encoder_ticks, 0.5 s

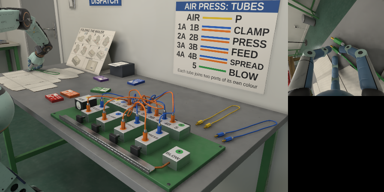R joints -31 75 44 55 44 82, 556 537 5, -1 72 -70, 1 -70 -72, 24, tips 0 -22 147, 17 7 145, -18 7 146. Torso joints 292. Base. Camera -435 -1025 406, 79 51 -34, 54 -84 0
1693,2907,2547,2679,2549,2978,24,0,-22,147,17,7,145,-18,7,146,292,0,0,2048

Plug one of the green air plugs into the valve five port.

1692,2922,2516,2665,2558,2998,31,0,-21,147,20,15,148,-19,15,148,292,0,0,2048
